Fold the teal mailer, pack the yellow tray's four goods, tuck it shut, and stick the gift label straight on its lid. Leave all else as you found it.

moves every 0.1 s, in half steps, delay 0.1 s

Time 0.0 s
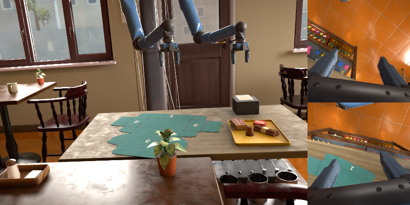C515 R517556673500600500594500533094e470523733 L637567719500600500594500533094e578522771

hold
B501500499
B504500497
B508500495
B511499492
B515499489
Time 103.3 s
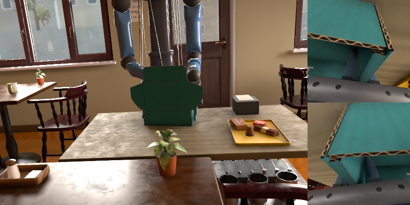C515 R479616603480589460596511476034e452550694 L539617588490591460597500475013e556550690

R506458504498502483500 L501474502
R506430508499500489500 L502440504
R501404526499500494500 L509406514
R496388546500500496500 L516388524
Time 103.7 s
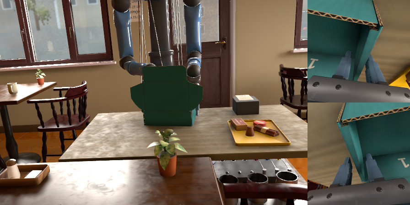C515 R480602605488591459597501475034e449550699 L539605589490591460597500475034e557550692

R477390564 L533392542
R454400566500502500500 L551402555498496501526
R420416536498504501500 L565402547498486501500
R390432502496504502500 L572398525497472499500
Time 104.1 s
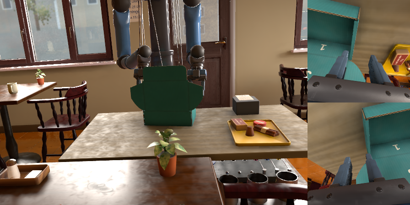C515 R470579617489590459597500474034e444549710 L550582599491590458598500479060e557550701

R375440480 L576398501496464500500
R372444473499504503500 L575402486496462500500
R372444473497506504500 L567416483496466500500
R371444476496506502500 L549438487497474499500
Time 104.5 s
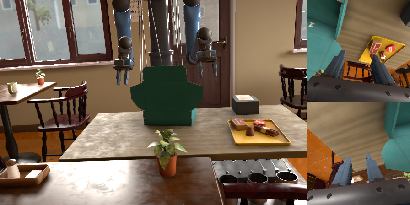C515 R443566612487590457596500472034e449549709 L565561599502589454600500505060e557550694

R369448490496506502500 L527466496499484498500
R366456507497510504500 L509488500
R363468528497524504500
R363480548499540503500
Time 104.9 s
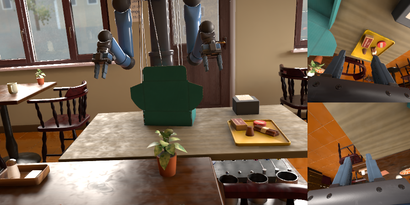C515 R414557613483589457593500462034e449550700 L569556598506589454599500512060e557550690

R369490565501546502500
R375496578501546502500
R383498589501546502500
R390498599501546502500
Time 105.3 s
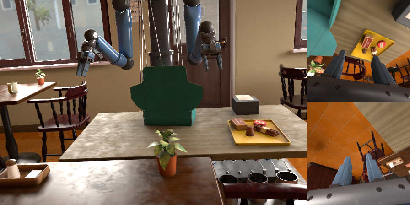C515 R387555629469589465575500434034e448550698 L569556598506589454599500512060e557550690

R399498608501546502500 L500500500
R410500617501546502500
R417500624501546502500
R426500622501544502500
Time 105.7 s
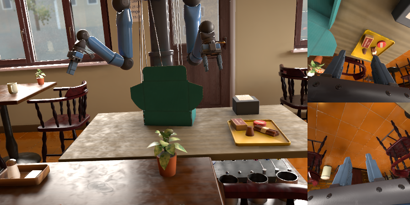C515 R366555654459588478548500412034e448550698 L569556598506589454599499512060e557550690

R438500603501536502500
R455500577501528502500
R474500543
hold
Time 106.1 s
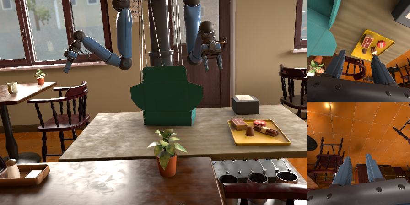C515 R356555671455588486530500405034e445550698 L569556598506589454599499512060e557550690

hold
R500500500500502500500
hold
hold
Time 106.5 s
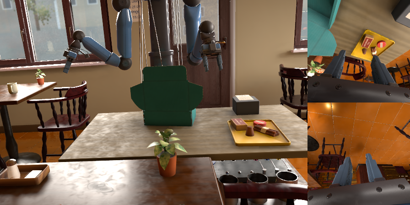C515 R356555671455588487529500404034e445550698 L569556598506589454599499512060e557550690

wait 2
L501498502
R499498503 L500498504
L499498503
hold
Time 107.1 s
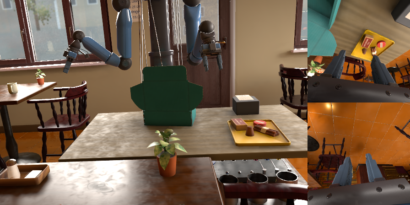C515 R356555672455588487529500404034e445550698 L569556598506589454599499512060e557550690

hold
hold
B500504500
B499512500
B499524500
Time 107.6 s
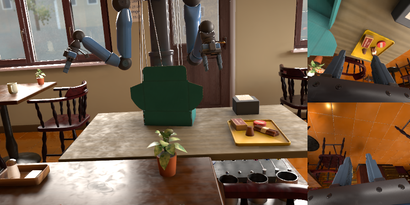C515 R357555672455588487529500404034e447550698 L569556598506589454599499512060e559550690

B499534500
L512502501499500503500 B499543500
B498549500
B498552500
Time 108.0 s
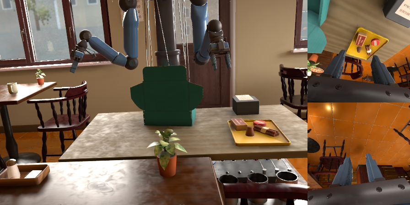C515 R373555671455588487529500404034e465550698 L585556598506588454599500512060e577550690

B498552500
B498549500
B498544500
B498538500
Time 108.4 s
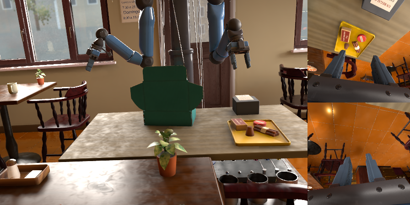C515 R396555671455588487529500404034e487550697 L609556598506588454599500512060e599550690

B499530500
B499520500
B500509500
hold
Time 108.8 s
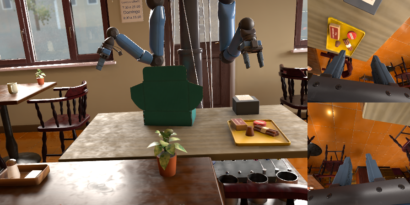C515 R409554671454588487529501404034e497550697 L622556598505589454599500512060e609550690

hold
hold
hold
hold
